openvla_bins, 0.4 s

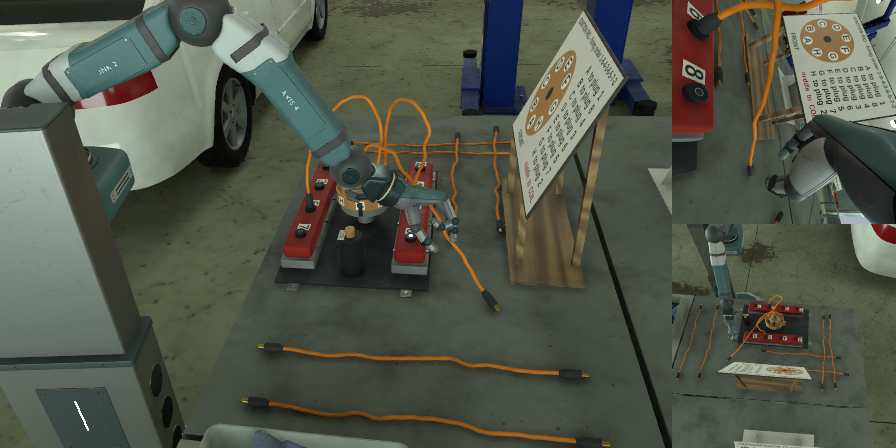R 204 33 1154, 41 90 16, 86 -44 25, 16, tips 15 25 124, 15 69 125, 6 43 74. Base. Camera 1660, -7 -83 -55

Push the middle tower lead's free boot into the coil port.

185 174 126 124 126 141 44 128 128 128 128 128 128 128 128 128 128 128 128
